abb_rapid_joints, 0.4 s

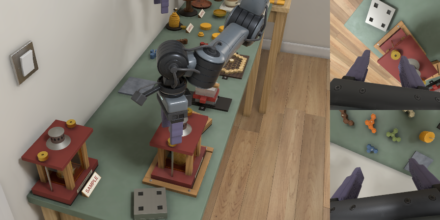R joints -35 -1 10 136 24 -102 -31, 218 -326 268, 0 0 -100, 0 100 0, 94. L joints 12 -9 46 97 -60 -108 -166, 405 397 234, 0 0 -100, 1 -100 0, 60. Torso joints 788. Base. Camera 639 1112 869, -23 -76 -60, -96 29 0
T_ROB_R: MoveAbsJ [-34.8,-0.6,9.5,136.0,23.7,-102.4,-31.4], vmax, fine, tool0;
T_ROB_R: g_MoveTo 94.0;
T_ROB_L: MoveAbsJ [12.1,-9.4,45.8,97.3,-59.7,-107.5,-165.7], vmax, fine, tool0;
T_ROB_L: g_MoveTo 60.0;
Set_torso [787.9];
Set_base [0.0,0.0,0.0];

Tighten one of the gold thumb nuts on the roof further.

T_ROB_R: MoveAbsJ [-34.9,-0.5,9.5,136.0,23.7,-102.5,-31.4], vmax, fine, tool0;
T_ROB_L: MoveAbsJ [19.2,1.9,45.2,82.3,-59.2,-104.0,-164.9], vmax, fine, tool0;
